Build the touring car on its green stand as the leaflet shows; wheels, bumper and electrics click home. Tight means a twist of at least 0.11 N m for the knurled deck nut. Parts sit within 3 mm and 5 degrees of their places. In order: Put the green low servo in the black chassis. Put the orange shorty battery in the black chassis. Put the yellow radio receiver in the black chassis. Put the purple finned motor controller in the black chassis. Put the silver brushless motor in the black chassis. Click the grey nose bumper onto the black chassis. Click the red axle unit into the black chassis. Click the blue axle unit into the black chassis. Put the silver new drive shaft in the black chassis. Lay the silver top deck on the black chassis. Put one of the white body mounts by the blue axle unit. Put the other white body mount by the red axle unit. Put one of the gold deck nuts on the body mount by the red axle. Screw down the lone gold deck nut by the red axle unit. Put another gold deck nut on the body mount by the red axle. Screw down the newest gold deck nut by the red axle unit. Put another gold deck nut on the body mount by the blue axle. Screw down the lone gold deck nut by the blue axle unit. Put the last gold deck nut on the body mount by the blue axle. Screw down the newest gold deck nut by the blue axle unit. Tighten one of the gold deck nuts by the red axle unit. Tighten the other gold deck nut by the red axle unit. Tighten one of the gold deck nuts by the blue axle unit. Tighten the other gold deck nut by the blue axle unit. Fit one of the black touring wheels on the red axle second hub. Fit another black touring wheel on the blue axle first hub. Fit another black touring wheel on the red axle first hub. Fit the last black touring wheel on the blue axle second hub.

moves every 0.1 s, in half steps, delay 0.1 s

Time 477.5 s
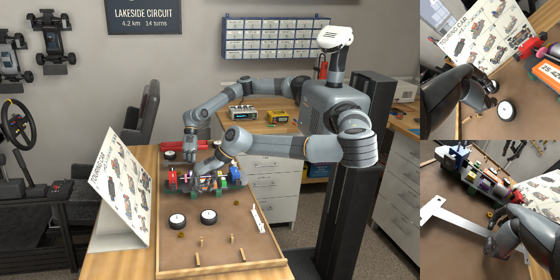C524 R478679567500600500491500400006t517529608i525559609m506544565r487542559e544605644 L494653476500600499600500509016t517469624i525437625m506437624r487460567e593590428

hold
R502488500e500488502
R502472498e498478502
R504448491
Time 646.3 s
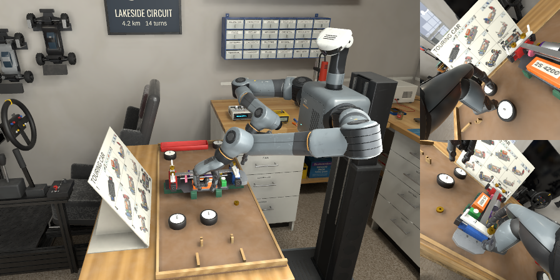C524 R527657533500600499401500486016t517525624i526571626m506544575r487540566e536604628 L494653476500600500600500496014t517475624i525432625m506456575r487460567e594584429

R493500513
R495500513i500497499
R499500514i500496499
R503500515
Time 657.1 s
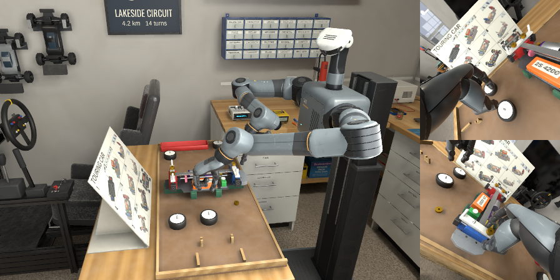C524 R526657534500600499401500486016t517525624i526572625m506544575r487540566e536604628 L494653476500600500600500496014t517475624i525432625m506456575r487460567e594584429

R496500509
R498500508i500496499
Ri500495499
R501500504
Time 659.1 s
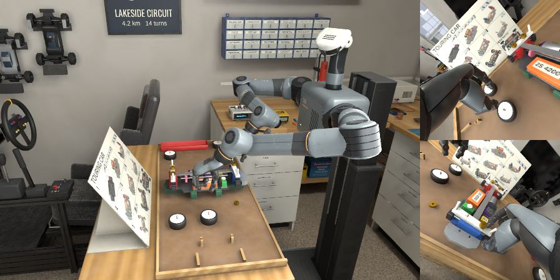C524 R527657539499600499401499488017t517525624i526572625m506544575r487540566e539603634 L494654477501600500600499496014t517475624i525432625m506456575r487460567e594584429

R498498500500498500500
Ri499489497
R503500496
Ri500501500
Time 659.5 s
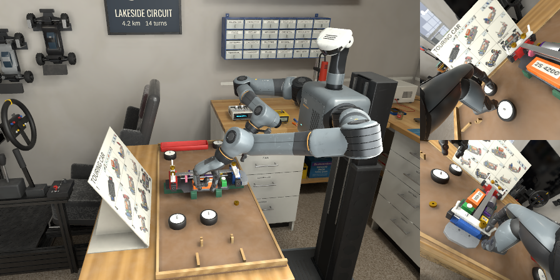C524 R527657540499600499401499487009t517525624i525558622m506544575r487540566e539603634 L495653476500600500600500496014t517475624i525432625m506456575r487460567e594584429

Ri500503501
R502500498i500505502 L500498498
R510498502i501507503 L501488496
R518494504i501508503 L500478488
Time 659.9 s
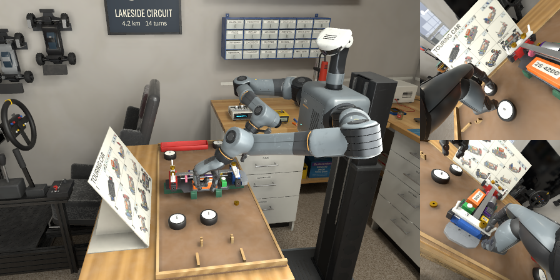C524 R528657540499600499401499487010t517525624i525560623m506544575r487540566e539603634 L495653476500600500600499496014t517475624i525432625m506456575r487460567e594584429

R514484503i501508502 L506472462
R506474501t500499500 L510470433
R500460498t500497500i500504500 L515476405
R500452492500502498500 L516488389
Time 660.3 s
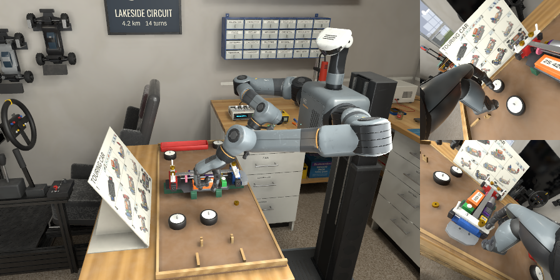C524 R530653540499600499401499487015t517525624i525569625m506544575r487540566e539602635 L496647466500600500600500496014t517475624i525432625m506456575r487460567e600582428

R496462469500510498500t500498500 L515502397
R491482441500518500500e471490421 L513514417
R487502414502528500500e467496381 L506522448
R486516395502534500500e476476358 L503524474
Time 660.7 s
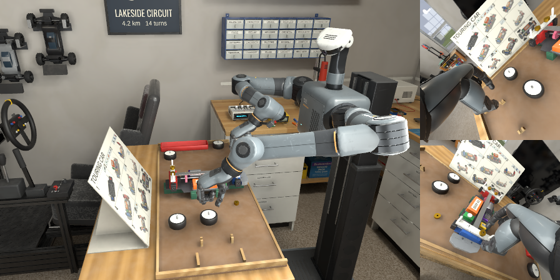C524 R528647531500600499400500496018t517523624i526570625m506544575r487540566e535599626 L499648446500600500600500496014t517475624i525432625m506456575r487460567e609580427

R486528387500536500500e491460353 L502516492
R485536391498536502500e506478360 Le496498501
R488554400498532502500e518516371
R490568410498528502500e525512387
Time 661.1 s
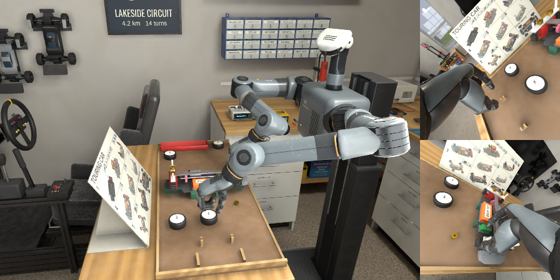C524 R526654508501600500403501523018t517523624i526570625m506544575r487540566e533595595 L499651444501600500600499496014t517475624i525432625m506456575r487460567e609581427

R492578437498520500500e524516413
R493574464498512502500e519526447
R496560487
R498538498
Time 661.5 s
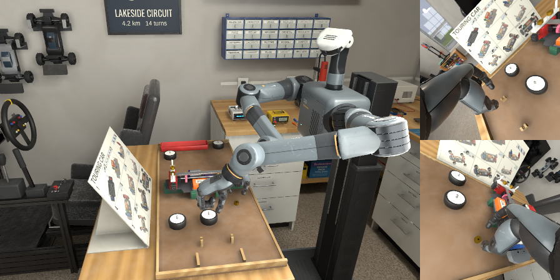C524 R525670495500600500407500535018t517523624i526570625m506544575r487540566e538599576 L499651444501600500600499496014t517475624i525432625m506456575r487460567e609580427

R500518502498500500500
hold
hold
L500500498
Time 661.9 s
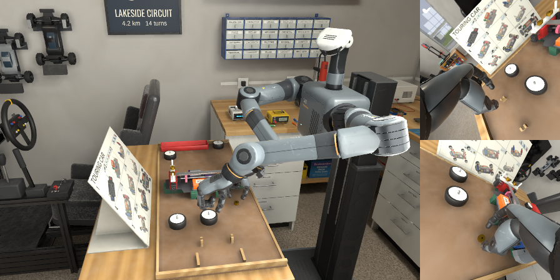C524 R525673495501600499407501536018t517523624i526570625m506544575r487540566e539602575 L499651444501600500600499496014t517475624i525432625m506456575r487460567e609580427

R500502500
R502516502
R502532502
R502536502
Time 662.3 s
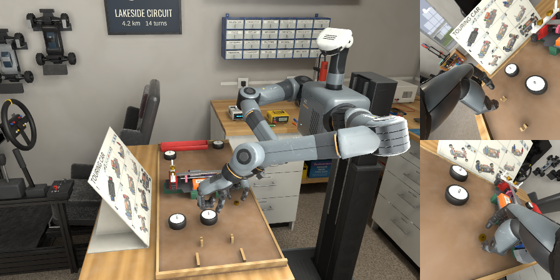C524 R525675496501600499407501536018t517523624i526570625m506544575r487540566e539602575 L499651444501600500600499496014t517475624i525432625m506456575r487460567e609580427

R500528502502500502500
R500514500
R500504500500500500500
hold
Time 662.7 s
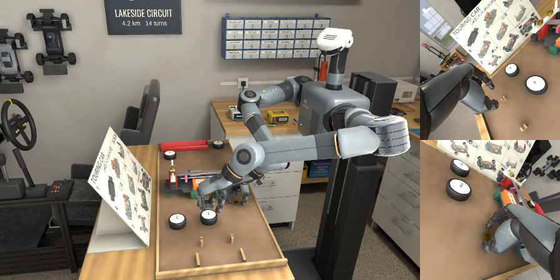C524 R525680496500600500407500536018t516523624i526570625m506544575r487540566e539605574 L499651444501600500600499496014t517475624i525432625m506456575r487460567e609580427

Rt500504500i499496500
Rt500506500i499491500
Ri499494500
R502504500t500505500i499493500
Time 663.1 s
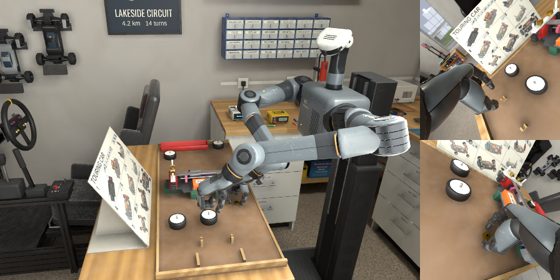C524 R524680496500600499407500536012t517526624i525566626m506544575r487540566e539605574 L499651444501600500600499496014t517475624i525432625m506456575r487460567e609580427

Rt500505500i499494499
hold
Rt500502499i499494498
Rt501506498i499492498m500500498r500500499
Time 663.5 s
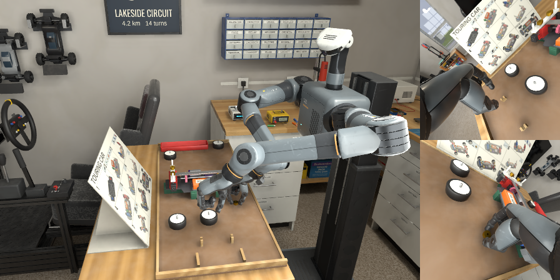C524 R524680496500600499407500536006t516531624i525562625m506544575r487540566e539605574 L499651444501600500600499496014t517475624i525432625m506456575r487460567e609580427

Rt501509497i499489496m500500497r500500497
Rt501510497i499489496
Rm500500497r500500497
Rt503510498i499490497m500500497r500500497
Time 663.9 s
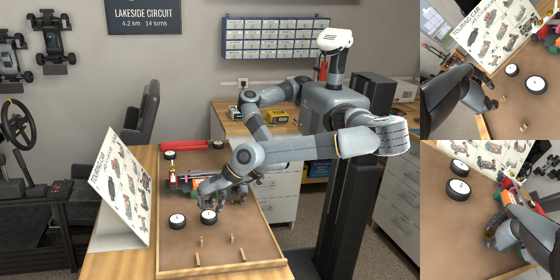C524 R524680496500600499407500536004t515531623i525560625m506544572r487540564e539606574 L499651444501600500600499496014t517475624i525432625m506456575r487460567e609580427

Rm500500497
Rm500500497r500500497
R502502500
Rt502507498i499492497m500500498
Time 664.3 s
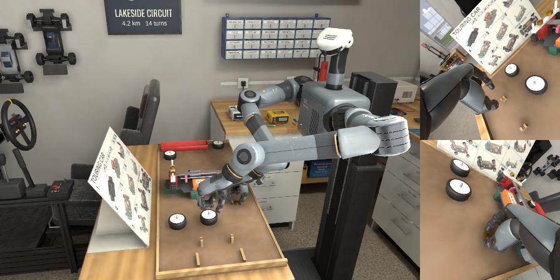C524 R525680496500600499407500536004t515532623i525560625m506544568r487540560e539605574 L499651444501600500600499496014t517475624i525432625m506456575r487460567e609580427

Rt501502499i500497499m500500501r500500501 L500500502
Rt500499500i500501500
Rt500499500
Rt500499500i500502500
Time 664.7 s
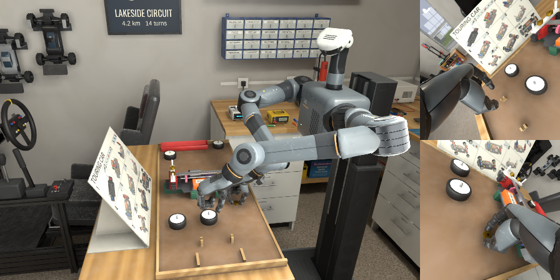C524 R525680496500600499407500536006t515530623i525561625m506544569r487540561e539605574 L499651444500600500600499496014t517475624i525432625m506456575r487460567e609580427

R500502502t500498500i500503500
Rt501494500i501507500m500500501r500500501
Rt501491500i501510500m500500503r500500503
Rt502490500i501511500m500500504r500500504
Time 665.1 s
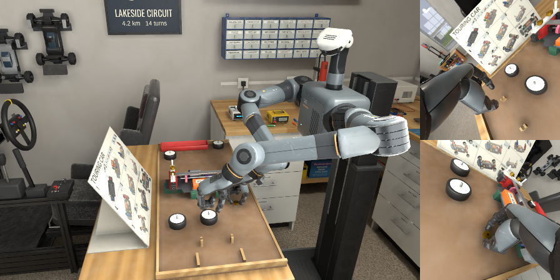C524 R525680496500600499407500536010t516527623i525565625m506544569r487540561e539605574 L499651444501600500600499496014t517475624i525432625m506456575r487460567e609580427

Rt502492500i501509500m500500504r500500504
R500500500t501494500m500500503r500500503
R500488500t500499500i500502500m500500502
R500474500t500504500i500499500
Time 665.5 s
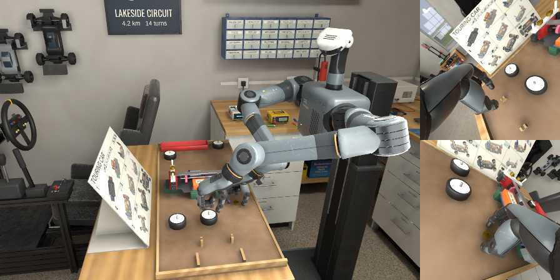C524 R525680496500600500407500536024t517518623i526574624m506544574r487540566e539606574 L499651444501600500600499496014t517475624i525432625m506456575r487460567e609580427

R500468500t500510499i499493499m500500499r500500499e497476504 L500500500
R498470498t500513499i499490499m500500497r500500497e498478500
R498480498t500500501i500498501m500500501r500500501
Rt500499501i500501501m500500501r500500501 L500500498
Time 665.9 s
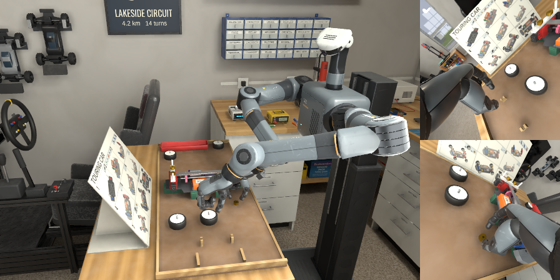C524 R525674496500600499407500536011t517528623i525567624m506544573r487540565e539602575 L499651444501600500600499496014t517475624i525432625m506456575r487460567e609580427

R500496500t499494501m500500502r500500502
Rt500497500i500501500
hold
Rt500499500
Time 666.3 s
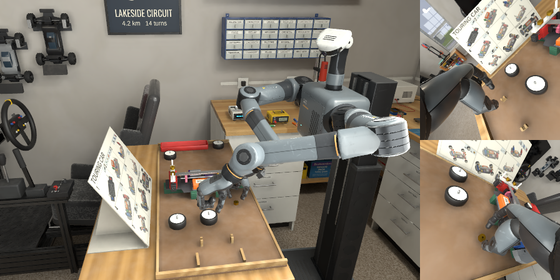C524 R525673496500600500407500536017t517523624i526570625m506544575r487540567e539601575 L499651444501600500600499496014t517475624i525432625m506456575r487460567e609581427

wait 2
R500504500500484500500 L501490506502500500500
R500510502500470500500 L500484512508502500500
R499514504500466500500 L498494530521504498500
R497520505500468500500 L495516554535504499500
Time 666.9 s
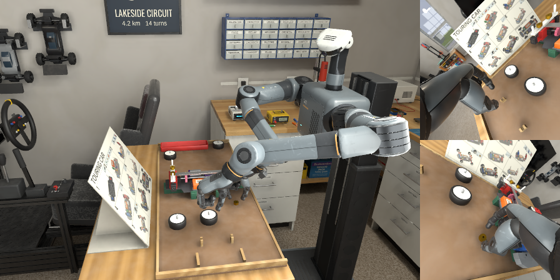C524 R525674495500600500403500525018t517522624i526570625m506544575r487540567e538601577 L499649445501600502600500496014t517475624i525432625m506456575r487460567e610580427

R497526504500480500500 L493544576551506498500
R498530500t500504500i500497500 L491564586560508496500
R500520498t500509500i499492500 L490572578556508495500
Rt500502500i500498500 L493572566546506495500
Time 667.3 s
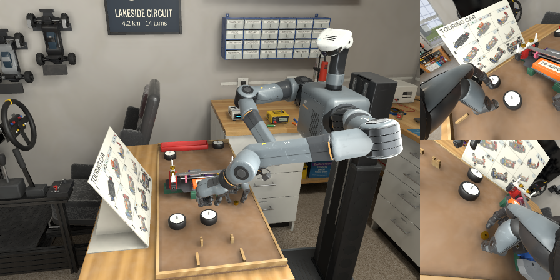C524 R524679496500600500401500510017t517523624i526569625m506544575r487540567e537602580 L498657461504593536600499491014t517475624i525432625m506456575r487460567e604583427

Rt501507499i500495499m500500499r500500499 L498556540529504498500
Rt501511497i499491497m500500497r500500497 L500538518515502499500e479520502
R500502502500500500500t501513497i499489497 L499518504
R500502500m500500497r500500497 L500506500
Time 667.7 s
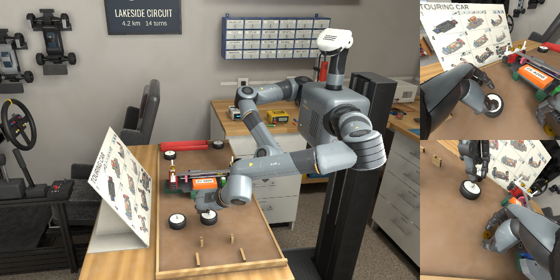C524 R524680496500600500401500510007t517529623i525563624m506544574r487540566e537603580 L497669471508582556599499488014t517475624i525432625m506456575r487460567e596591427

Rm500500497r500500497
Rm500500497r500500497
Rt502508498m500500497r500500497 L500500502
Rm500500497r500500497
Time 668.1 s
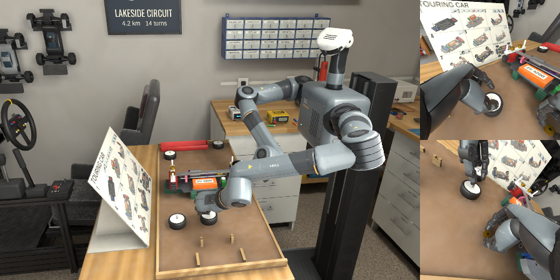C524 R524680496500600499400500510004t516531623i525561624m506544570r487540562e537602580 L497670471507582556599499488014t517475624i525432625m506456575r487460567e596591427

Li500499500
Rm500500497r500501498 Lt500504500i501494501m500500504
Lt500515501i502482502m500494522
Lt500528501i503472501m500471543
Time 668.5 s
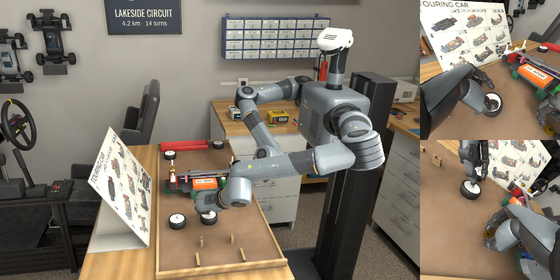C524 R524680496500600499401500510004t516531623i525561624m506544567r487540559e537602580 L497670472508582556599499488016t517476624i526431625m506457576r487460567e596591427

Ri499492498m500501498r500501499 Lt500531498i503471498m500448543
Lt500525496i502480496m500447527
Li501489497m500461508
Lm500481500
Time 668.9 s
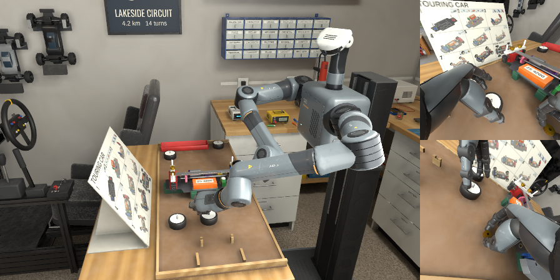C524 R524680496500600500401500510005t516531623i525561624m506545564r487542557e537602580 L497670472508582556599499488085t517507623i529399625m506412624r487460567e596591427

Lt500502500
Lm500497500
hold
hold
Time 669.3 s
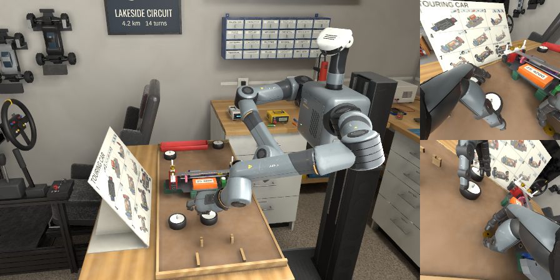C524 R524680496500600500401500510005t516531623i525561624m506545564r487542557e537602580 L497670472508582556599499488096t517513622i529394623m506393624r487460567e596591427

R500488500 Lt500497501i500502501m500503500
R500472502 Lt500492502i499508501m500509500
R499442504500498500500t503509498i499491497r500501499 L500500500t500489502i499511501m500512500
R502418513500494500500e490450529 Lt500490501i499506500m500505500
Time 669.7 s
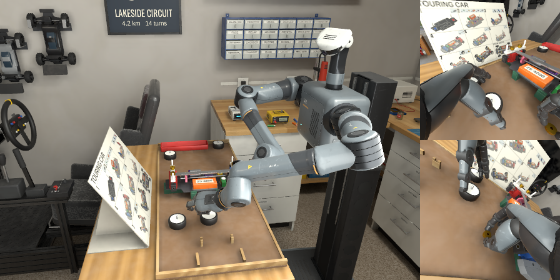C524 R524676496500600500400500510005t516531623i525561624m506545564r487542557e536600582 L497670471508582556599499488093t517508623i528400625m506398625r487460567e596591427

R500398529500484500500e488434551 Lt500495500i500504500m500505500
R503392547500474500500 Lt500501500i500501500m500501500
R503396568500464498500 Lt500497501i500504501m500504500r500500499
R502412580500458498500 Lt500499500i500501500m500501500r500499500
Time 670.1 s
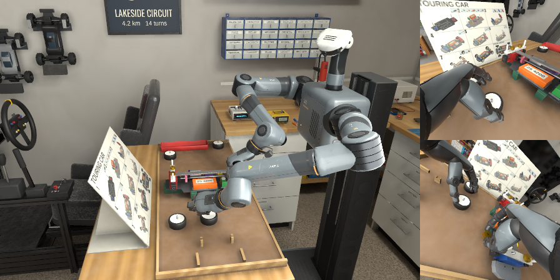C524 R524657502499600499400499499005t516532623i525561624m506545564r486543556e534589591 L497670471508582557599499488080t517501624i528405625m506404625r487460567e596591427

R502442580500458500500 Lt500495500i500502500m500502500r500500499
R502476572502462500500e513482607 Lt500493500i500503500m500503500r500500497
R502518551502472498500e510502571 Lt500501500i500499500m500501500r500501500
R500548529500484498500e503524535 Lm500499500r500500501
